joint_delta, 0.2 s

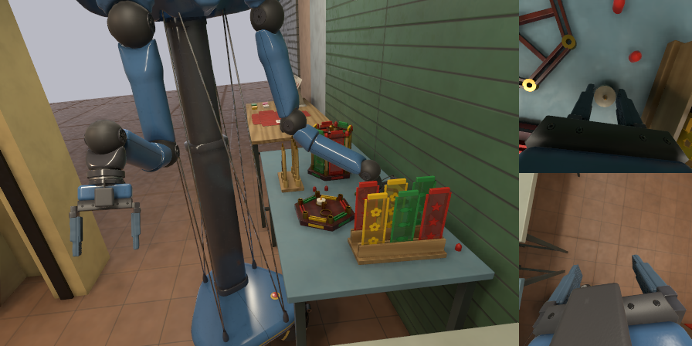R joints 31 -6 129 0 -92 -24, 424 -426 1097, 44 -27 -85, -18 -96 22, 94. L joints 29 7 61 -13 -54 -137, 423 451 784, 13 28 -95, 91 -41 0, 41. Torso joints 845. Base. Camera 995 -378 1447, -79 44 -42, 52 85 -9

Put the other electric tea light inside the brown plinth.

L500500500500500500491 B500500500
